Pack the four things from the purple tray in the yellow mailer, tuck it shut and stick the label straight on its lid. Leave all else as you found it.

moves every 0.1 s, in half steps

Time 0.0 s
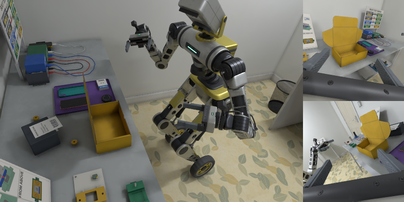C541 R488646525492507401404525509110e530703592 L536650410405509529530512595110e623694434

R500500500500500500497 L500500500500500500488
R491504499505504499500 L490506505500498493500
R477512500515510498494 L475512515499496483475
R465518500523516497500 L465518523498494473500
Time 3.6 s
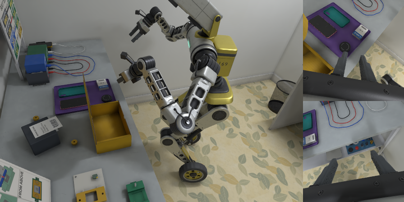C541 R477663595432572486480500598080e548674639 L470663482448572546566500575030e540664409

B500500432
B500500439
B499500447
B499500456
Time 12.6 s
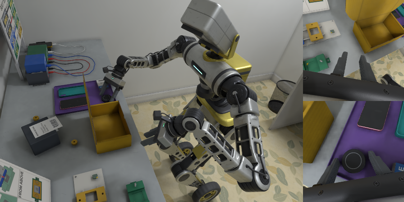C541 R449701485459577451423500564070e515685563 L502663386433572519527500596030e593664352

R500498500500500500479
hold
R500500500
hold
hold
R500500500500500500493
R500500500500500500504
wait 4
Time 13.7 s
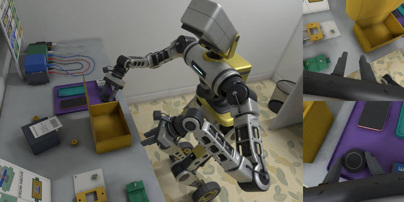C541 R449701485459577451423500564054e515685563 L502663386433572519527500596030e593664352

R502472497500498500500
R503446488500496500500
R507430465500486500500
R515428441500474500500
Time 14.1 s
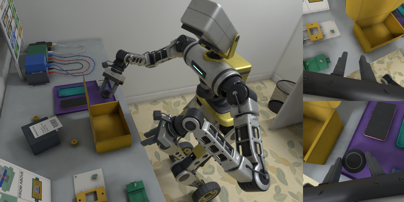C541 R450689479462577448419500558054e509682560 L502663386433572519527500596030e593664352

R517428429500468500500
R519434423498466499500
R518450420498466499500
R520466421500464500500e460488431
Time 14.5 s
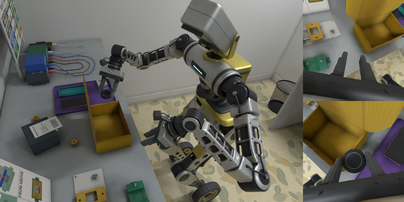C541 R454677465475577441408500539054e497678547 L502663386433572519527500596030e593664352

R519482423499464502500
R519494423499466502500
R519502423498466499500
R519504423498464499500
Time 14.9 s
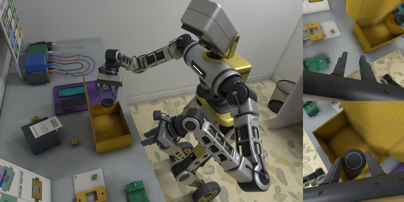C541 R458675445495577436400500509054e491676533 L502663386433572519527500596030e593664352

R519504423500464500500
R519504423500466500500
R518506424499466502500e491486429
R517506426499466502500
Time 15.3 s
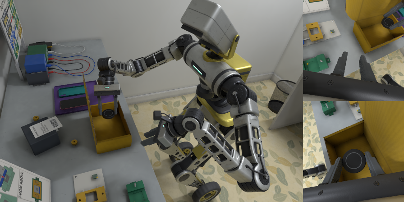C541 R462676430510577436401500485054e488672518 L502663386433572519527500596030e593664352

R518506431500470500500
R515502444500474500500
R508502467500484500500
R502500489
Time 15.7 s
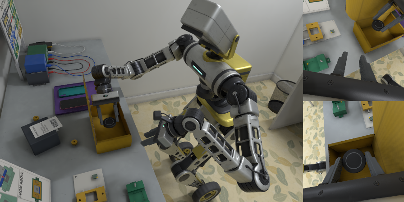C541 R465678418522577440406500466054e487667507 L502663386433572519527500596030e593664352

hold
hold
R499526502
R500554500
R500572500
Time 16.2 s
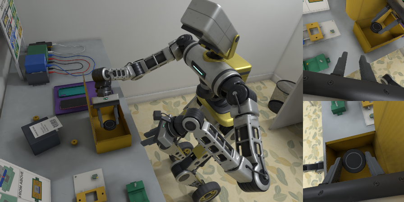C541 R465683418522577440406500467054e488670508 L502663386433572519527500596030e593664352

R500574500
R500566500
R500550500e518524501
R500536500
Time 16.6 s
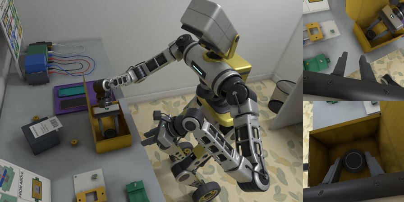C541 R465697418522577440406500467054e491676509 L502663386433572519527500596030e593664352

R500526500
R500514500
R500504500500500500510
hold
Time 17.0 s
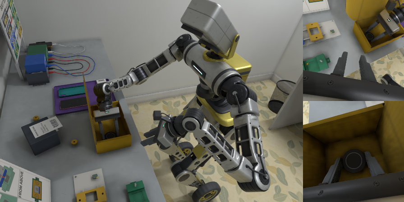C541 R465701418522577440406500467062e492677509 L502663386433572519527500596030e593664352

hold
hold
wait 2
R500470500
R500440500
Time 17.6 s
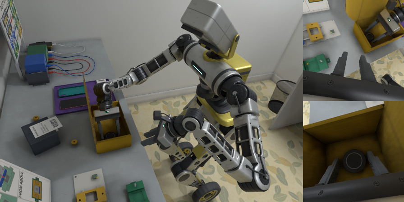C541 R465698418522577440406500467064e492676509 L502663386433572519527500596030e593664352

R500420500
R498412503
R495410520502500501500
R489422542503500502503
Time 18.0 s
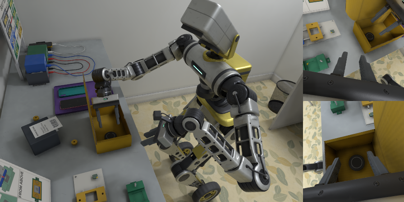C541 R465682419521577440406500467064e487668509 L502663386433572519527500596030e593664352

R480452567503498502500e485484533
R477484589506498501500e492502551
R474504597506498501500
R473510598506498501500
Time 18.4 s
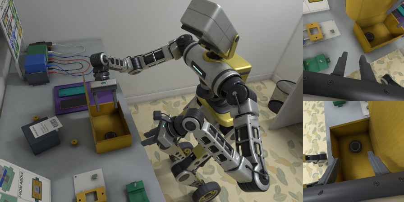C541 R460674438520580443406500466067e485667519 L502663386433572519527500596030e593665352

R473512598506498501500
R473512598506498501503
R473512598506498501500e506492571
R473510598e505478580
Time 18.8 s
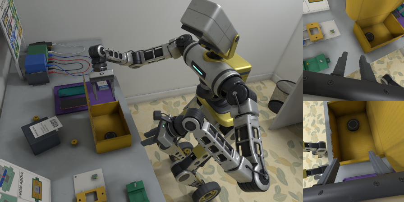C541 R454676459520582447406500465070e486667535 L502663386433572519527500596030e593664352

R474510597506500501500e510478576
R473510598506500501500
R473512598506498501500e515480560
R473512598506498501503e516470563
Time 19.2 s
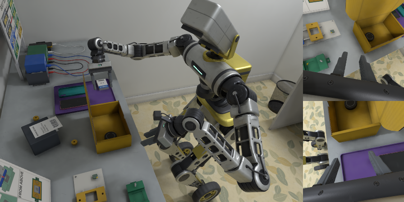C541 R448679481519585450407500464070e488662550 L502663386433572519527500596030e593664352

R473510598505498503500e516474554
R473510598505498503500
R473510598506500501500
R473510596506500501500
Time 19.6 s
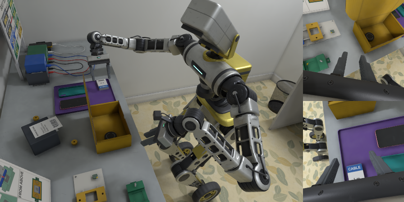C541 R442681503518587454407500463073e492657561 L502663386433572519527500596030e593664352

R477510584506498501500
R483508567
R490504536
R495500511502500501500
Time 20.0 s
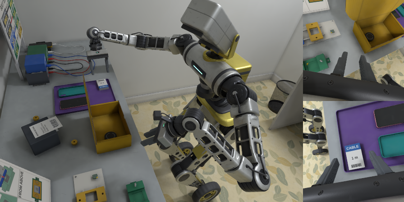C541 R438682517518588456407500463073e493655564 L502663386433572519527500596030e593664352

hold
hold
R507528485500500500494
R514554473500500500489
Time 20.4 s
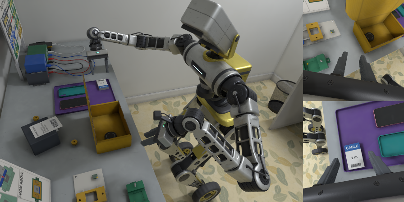C541 R438683517517588456407500463070e494656565 L502663386433572519527500596030e593664352

R514560473
R510554480
R503542488
R499532495
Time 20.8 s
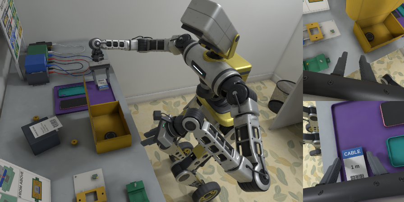C541 R441696512518588456407500462062e496660564 L502663386433572519527500596030e593664352

R497526498
R497524498
R498514499
hold
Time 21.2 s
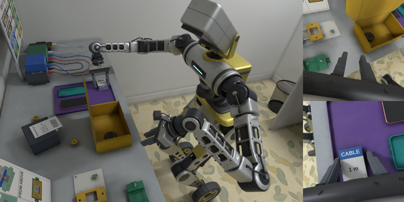C541 R440701511518588456407500462062e496662564 L502663386433572519527500596030e593664352

hold
R500500500500500500484
hold
hold
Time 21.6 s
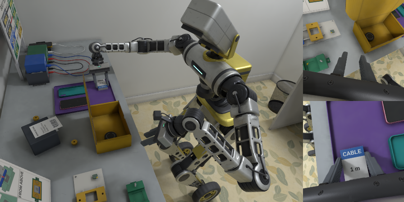C541 R440701511518588456407500462053e496662564 L502663386433572519527500596030e593664352

hold
R500500500500500500492
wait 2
R500474496
R503446488
R508432463
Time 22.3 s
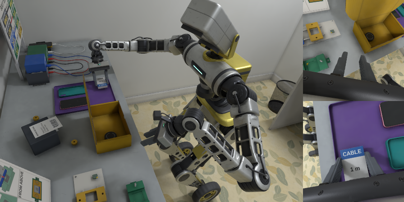C541 R440695510518588456407500463053e495660564 L502663386433572519527500596030e593664352

R516432439
R518434427
R519436423500502500500
R520446416
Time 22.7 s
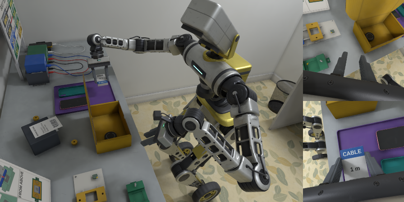C541 R444681495517588457407500463053e490658557 L502663386433572519527500596030e593664352

R523458411e474486458
R525476405498502499500
R526490403
R525500401500502500500
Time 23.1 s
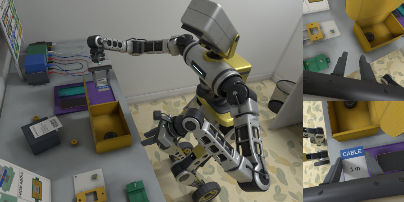C541 R449675475517588456407500464053e485656547 L502663386433572519527500596030e593664352

R525504401
R524506402499502502500
R524506402
R525506401498502499500
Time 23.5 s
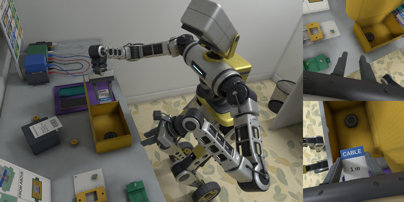C541 R455676453516588456406500465053e482657532 L502663386433572519527500596030e593664352

R524506402
R522506417500502500500
R516502435
R508502463499502502500
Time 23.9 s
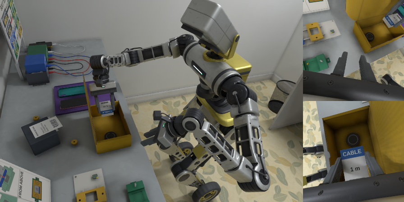C541 R459677435516588456406501466053e481656518 L502663386433572519527500596030e593664352

hold
R500500500
hold
R500504500
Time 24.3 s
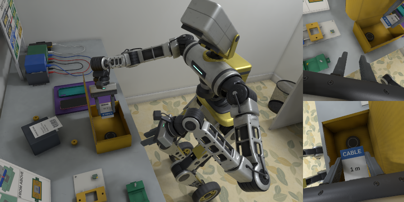C541 R460678433515588456406500467053e481656517 L502663386433572519527500596030e593664352

R500526500
R500552500
R499572502
R499576502
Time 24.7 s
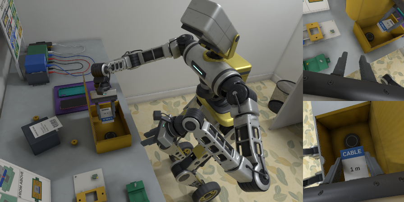C541 R460687433516588456406500467053e482661519 L502663386433572519527500596030e593664352

R499566502
R500550500
R500538500
R500526500
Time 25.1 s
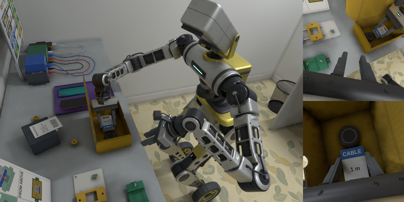C541 R460699433516588456406500467053e484666520 L502663386433572519527500596030e593664352

R500514500
R500504500500500500510
hold
hold
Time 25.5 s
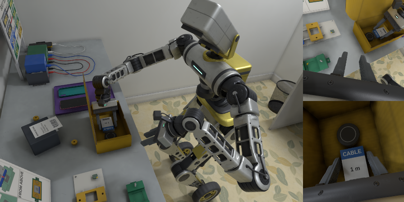C541 R460701433516588456406500467063e485667520 L502663386433572519527500596030e593664352

hold
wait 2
R500470500500502500500e498496496
R500438500500504500500
R501414498499510502500
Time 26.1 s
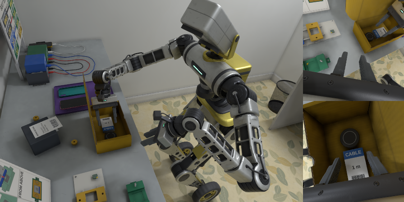C541 R460692433514588455405500469063e484665519 L502663386433572519527500596030e593664352

R501406503497518501504
R496412514497526501500
R490426529496532502503
R486450543495534501500
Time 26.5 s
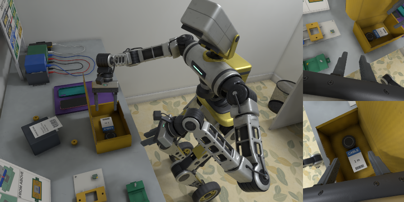C541 R458674437503587451401497490069e481659523 L502663386433572519527500596030e593664352

R483474555495534501500
R480492560495536501500
R478496564496536502505
R479500565496534502500
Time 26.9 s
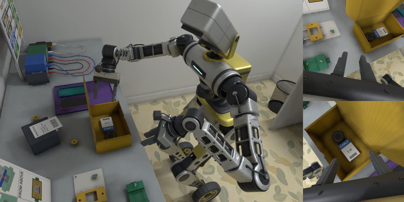C541 R454672449490585449401496514074e483659537 L502663386433572519527500596030e593664352

R478500566495536501500
R478502566495536501500e521508557
R478502566496534502505e523508554
R476502563496534502500
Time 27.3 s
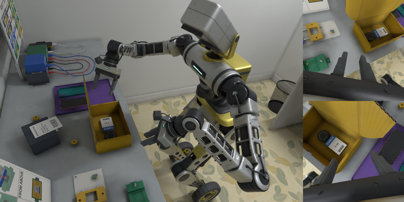C541 R449672466473583451410496543079e488661550 L502663386433572519527500596030e593664352

R470504557496536502500
R463508545496536502500
R457512537496536502505
R448518527495536501500
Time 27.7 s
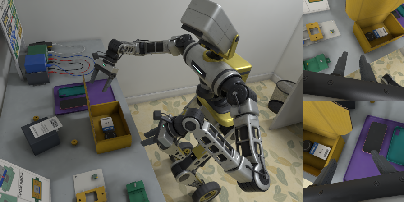C541 R441674475459581458425496566084e491661557 L502663386433572519527500596030e593664352

R441518520495536501500
R439522512496536502500
R437524508496536502505
R436524506495534504500
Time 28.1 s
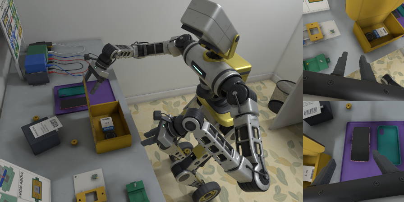C541 R427679478447579467446499584089e490664553 L502663386433572519527500596030e593664352

R438522507495534504500
R442520507496532502500
R450516505496528502500
R470510503499516502500
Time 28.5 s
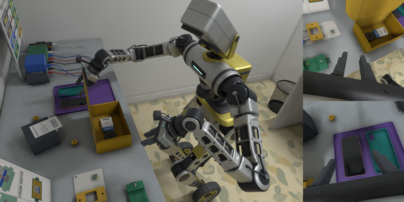C541 R415683479440577478466500594089e488665547 L502663386433572519527500596030e593664352

hold
hold
hold
R486524492
R473548483500502500497
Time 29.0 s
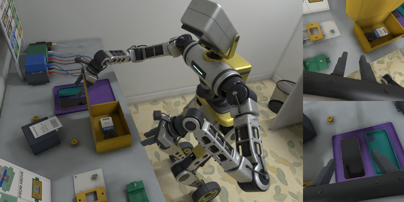C541 R414685479440577478466500594089e488666545 L502663386433572519527500596030e593664352

R470560480
R476558481499500502500
R487550487
R496540495
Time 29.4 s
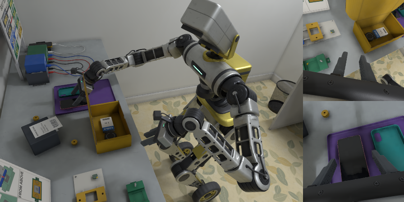C541 R408698475439577479467500594086e488670540 L502663386433572519527500596030e593664352

R501522498
hold
hold
R500500500500500500477
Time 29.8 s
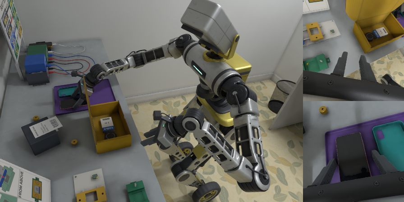C541 R409701474439576478467500594086e489671540 L502663386433572519527500596030e593664352

hold
R499500502
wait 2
R499500502500500500490
hold
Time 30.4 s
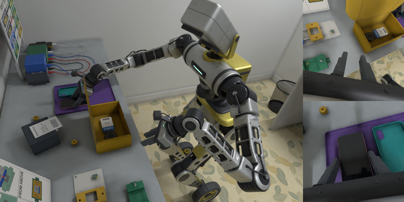C541 R408701475439576478467500594070e489671540 L502663386433572519527500596030e593664352

R500500500
hold
R500496500
R502472504
R509444512500498500500
